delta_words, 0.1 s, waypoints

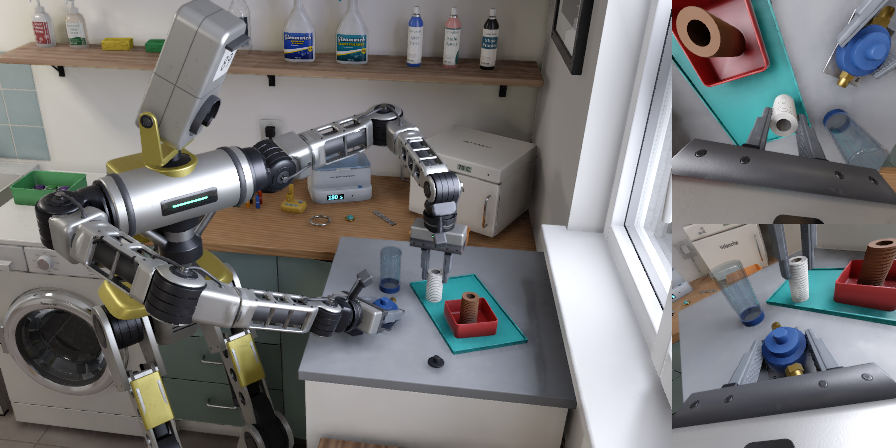R 101 828 1193, 61 39 69, 75 0 -66, 58. L 216 785 1257, 0 100 0, -94 0 34, 33. Base. Camera 851, 0 46 89, 100 0 0

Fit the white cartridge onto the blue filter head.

R down 1 tipaway 0 close 13 L up 15 tipaway 0 close 11 B500500500
